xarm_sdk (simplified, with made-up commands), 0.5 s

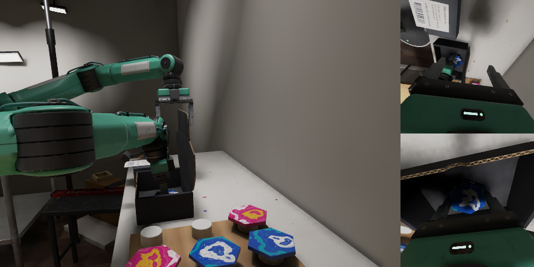R 651 21 25, 14 1 -99, 1 100 1, 85. L 715 179 227, 0 -21 -98, 100 -2 0, 104. Base. Camera 593 -729 345, 22 96 -17, 97 -23 -3
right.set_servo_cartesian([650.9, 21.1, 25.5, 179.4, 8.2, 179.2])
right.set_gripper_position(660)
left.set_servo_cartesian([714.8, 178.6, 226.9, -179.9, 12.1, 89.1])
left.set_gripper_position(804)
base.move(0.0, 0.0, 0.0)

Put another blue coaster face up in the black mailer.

right.set_servo_cartesian([650.4, 19.8, 26.2, 179.4, 8.3, 179.2])
right.set_gripper_position(807)
left.set_servo_cartesian([714.7, 178.3, 227.0, -179.9, 12.0, 89.1])
base.move(0.0, -0.1, 0.0)
